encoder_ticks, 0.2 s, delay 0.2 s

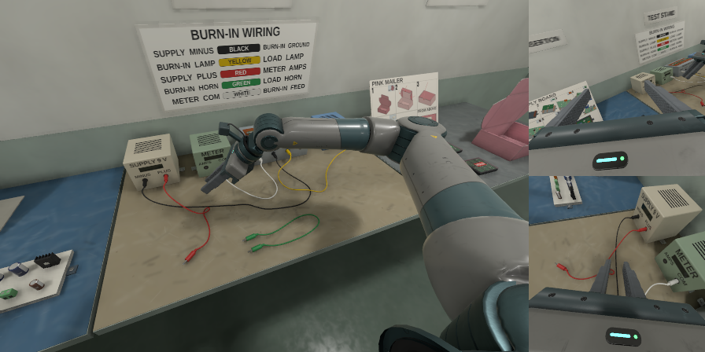R joints 83 44 -85 115 -102 49 11, 628 -48 113, 33 61 -72, 89 -46 1, 29. L joints 6 42 65 127 -83 84 -19, 442 520 327, 91 -40 -7, -41 -90 -11, 128. Torso joints 628. Base. Head -22 40. Camera 133 -30 542, 71 -28 -65, -37 -93 0
2995,2549,1085,3358,883,2608,2174,29,2112,2531,2788,3494,1101,3004,1831,128,628,0,0,2048,1800,2505

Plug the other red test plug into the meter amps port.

2979,2526,1106,3309,1114,2635,1830,29,2112,2531,2788,3494,1101,3004,1831,128,628,0,0,2048,1800,2505
